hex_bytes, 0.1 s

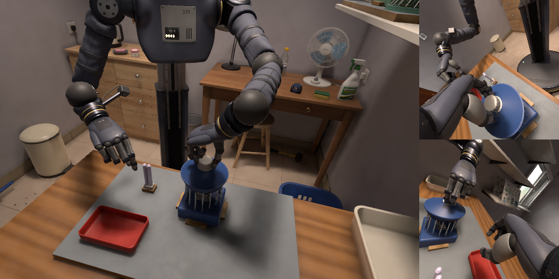R -181 407 459, 36 91 -19, 55 -38 -74, 17, tips 15 24 125, 16 69 126, 6 44 75, -10 40 66, -21 39 59. L 11 403 484, 0 100 0, 89 0 -46, 33, tips 15 -18 125, 24 -66 127, 7 -67 126, -10 -40 66, -22 -39 60. Base. Camera 614, 4 57 82, 100 -6 0

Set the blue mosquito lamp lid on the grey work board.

800800800800800800D08800800800800800800800800800800800800800800800800800800800800800D5280D79C7E67F582D7F47FA8327F38008007EC8008007F3800800800
